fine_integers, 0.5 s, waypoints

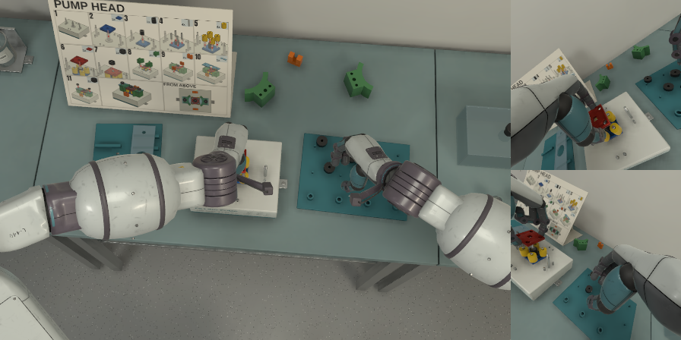R 689 -152 156, -5 21 -98, 97 25 0, 36, tips 22 30 153, 34 86 155, 9 87 155. L 699 94 154, 2 0 -100, -100 -1 -2, 31, tips 21 -23 153, 22 -92 154, 9 -56 79. Base. Camera 250 21 1437, 32 2 -95, 8 -100 1
68939,-15247,15643,-18103,-23416,-2059,3639,2171,2959,15312,3357,8621,15452,906,8654,15478,69852,9442,15404,-22209,22023,-132,3108,2128,-2259,15335,2162,-9233,15445,853,-5582,7908,0,0,0

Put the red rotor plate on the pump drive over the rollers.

68927,-15247,15644,-18103,-23415,-2058,3633,2160,3046,15309,3355,8662,15451,903,8687,15465,69692,8859,12133,-22028,22219,43,1582,2413,-5416,14540,2578,-6359,14756,856,-5508,7968,1,16,4
